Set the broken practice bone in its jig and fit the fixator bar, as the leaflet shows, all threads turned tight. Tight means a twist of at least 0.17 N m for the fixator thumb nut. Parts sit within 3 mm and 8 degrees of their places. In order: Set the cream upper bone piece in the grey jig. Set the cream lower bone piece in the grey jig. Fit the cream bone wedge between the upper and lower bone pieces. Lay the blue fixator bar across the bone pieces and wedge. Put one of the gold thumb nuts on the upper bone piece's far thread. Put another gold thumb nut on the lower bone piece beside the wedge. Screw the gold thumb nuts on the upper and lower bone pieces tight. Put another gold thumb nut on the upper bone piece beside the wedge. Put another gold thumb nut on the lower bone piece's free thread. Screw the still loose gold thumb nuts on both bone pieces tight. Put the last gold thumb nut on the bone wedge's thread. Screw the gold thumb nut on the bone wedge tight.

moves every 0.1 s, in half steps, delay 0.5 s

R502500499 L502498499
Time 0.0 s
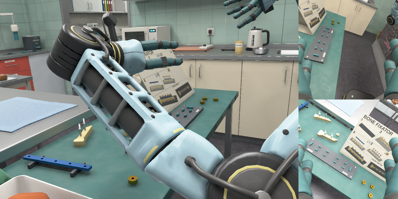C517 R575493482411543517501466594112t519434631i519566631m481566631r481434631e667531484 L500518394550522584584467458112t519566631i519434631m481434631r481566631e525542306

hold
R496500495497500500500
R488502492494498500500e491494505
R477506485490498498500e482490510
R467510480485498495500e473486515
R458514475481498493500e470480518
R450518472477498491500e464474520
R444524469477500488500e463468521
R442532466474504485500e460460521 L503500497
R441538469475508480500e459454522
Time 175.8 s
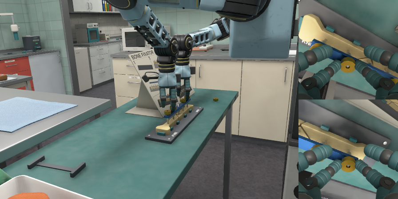C517 R534572511500600499517501599036t519474611i519526611m481517630r481483630e590508562 L516572478500600499511501599036t519526610i519474610m481483630r481517630e488473422

R523498499500644500500 L523498499502646499500e506502513
R524498493500644500500 L524498493502642499500
R521498488500644500500 L520498491502628499500
R519498485499638498500e511516495 L517498489500608500500
R513498487499600498500 L512498492500572500500
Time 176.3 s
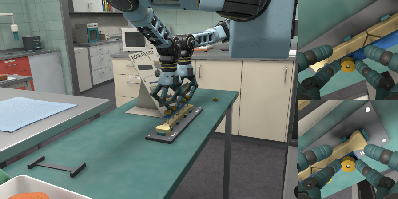C517 R537572515500600500594501535036t519474611i519526611m481517630r481483631e596511562 L519572481500600499591500541036t519526610i519474610m481483630r481517630e489475425

hold
R502498496500520500500
hold
hold
hold
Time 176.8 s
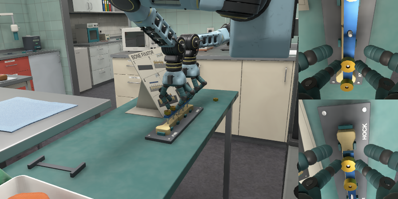C517 R541572514499600500579500438036t519474611i519526611m481517630r481483631e601514561 L523572481500600500586500448036t519526610i519474610m481483630r481517630e489475427

R504498492500540500500 L504498492500540500500
R507498488500572500500 L508498487500572500500
R508498487500570500500 L508498487500570500500
R504498492500542500500 L506500491500542500500
hold
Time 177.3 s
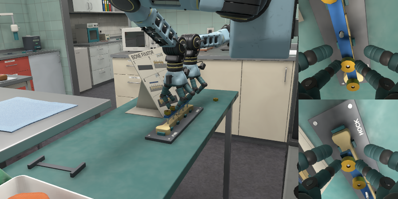C517 R542573513500600500562500421036t519474611i519526611m481517630r481483631e602515561 L524572481500600500576500435036t519526610i519474610m481483630r481517630e490475427

R501498497500506500500
hold
hold
L501498497
Lm500488500r500512500
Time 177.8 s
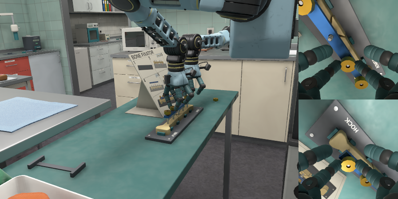C517 R543572512500600500532500405036t519474611i519526611m481517630r481483631e602517560 L524572479500600500550500414036t519526610i519474610m481482630r481517630e489475426

Lm500489499r500510499
Lm500489499
Lm500491500r500511500
Lm500497501r500505501
L501500497m500500501r500502501
Lm500502501r500499501
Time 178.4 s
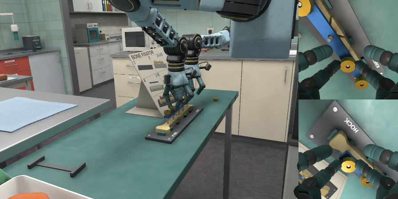C517 R543572512500600500531500405036t519474611i519526611m481517630r481483631e602517560 L525572479500600500550500413036t519526610i519474610m481479630r481520630e489475426

hold
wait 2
Rm500512500r500488500
Rm500511499r500489499
Rm500511499r500489499
R501500497m500510500r500490500
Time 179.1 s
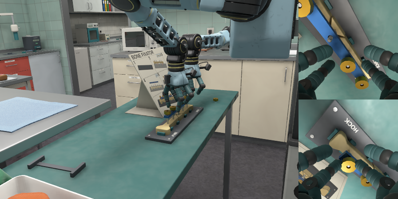C517 R543572512500600500531500405036t519474611i519526611m481517630r481483631e602517560 L525572480500600500550500413036t519526610i519474610m481471631r481529631e489475426

Rm500503501r500497501
Rm500500501r500500501
Rm500498501
hold
hold
R509472506500488500500 L494474492501500502500
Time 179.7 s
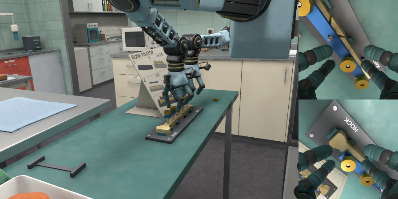C517 R543572512500600500531500405036t519474611i519526611m481530630r481470630e602517560 L524572479500600500550500413036t519526610i519474610m481472631r481529631e489475426

R517452518500470500500 L483450485502500503500
R535458541500438500500 L456442470506500508500e489450447
R551486562502408499500 L429456451508500512500e484452426
R564512580502388499500 L407476437507500514500
R570526586502378499500 L395488430508500516500
R571532587500376500500 L392496428508500516500e481492390
R570532586500374500500 L392498428509500518500e481522375
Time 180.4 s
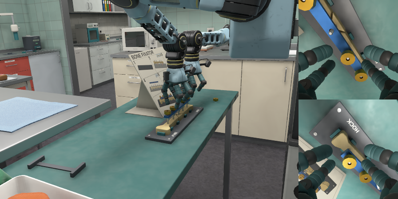C517 R544568514499600499539500408036t519474611i519526611m481528631r481471631e603515561 L523568478499600501550501413036t519526610i519474610m481472631r481529631e489472425

R570532586500374500500 L392500428509500518500e485550363
R568532587503374501500 L390502427509500518500e496566354
R568532587503376501500 L392502425509500518500e510562364
R569532584503380501500 L397502429508500516500e521558380
R563528576500392500500 L407500437506500516500e525542404
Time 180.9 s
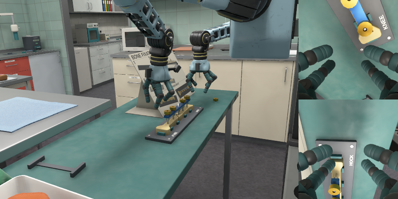C517 R557571531500600499593500465036t519474611i519526611m481528631r481471631e621501565 L503563466489599507549512413036t519526610i519474610m481472631r481529631e485465406

R553524565500406500500 L421500447504500514500e524528428
R535516544500438500500 L447500464504500509500e517512457
hold
hold
hold
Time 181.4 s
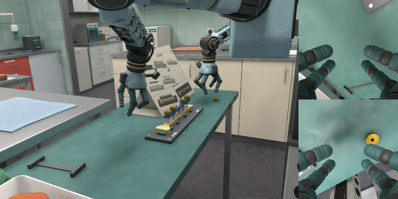C517 R571578548500600500587500550036t519474611i519526611m481528631r481471631e636487563 L481563452479597515547523415036t519526610i519474610m481472631r481529631e485476378

hold
hold
hold
R501516497501498502500
R501532497
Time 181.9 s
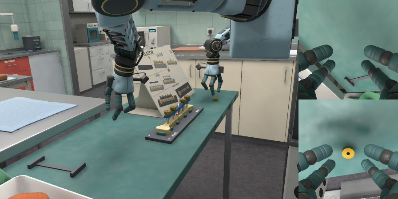C517 R576581556500600500565500576036t519474611i519526611m481528631r481471631e640483561 L472564447474595517545527415036t519526610i519474610m481472631r481529631e488479368

R501542497
R503540498
R502530499
R502522499
hold
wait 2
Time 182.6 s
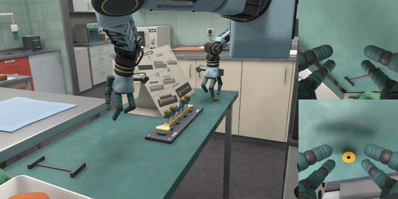C517 R576585556500600500564500577036t519474611i519526611m481528631r481471631e638485561 L472564447474595517545527415036t519526610i519474610m481472631r481529631e488479368

hold
Rm500489501r500511501
hold
Rm500488500r500512500
Rm500487498r500513498
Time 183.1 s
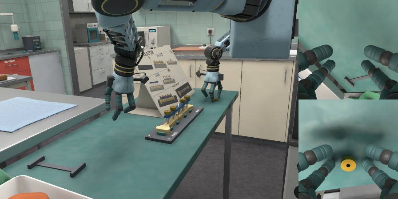C517 R576590556500600500564500577036t519474611i519526611m481528631r481471631e637488562 L472564447474595517545527415036t519526610i519474610m481472631r481529631e488479368

Rm500486497r500514497
Rm500485497r500514497
hold
Rm500486496r500514496
hold
hold
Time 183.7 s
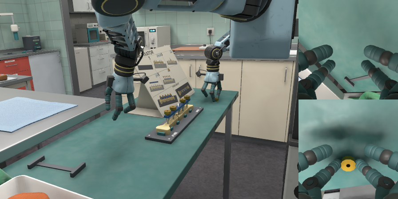C517 R576590556499600500564500577036t519474611i519526611m481518632r481482632e637488562 L472564447474595517545527415036t519526610i519474610m481472631r481529631e488479368

R502472499
R501440497
R499400496502496499500
R492378488502490499500
R467380472500466500500
R439400452500438500500
R409436433499410498500
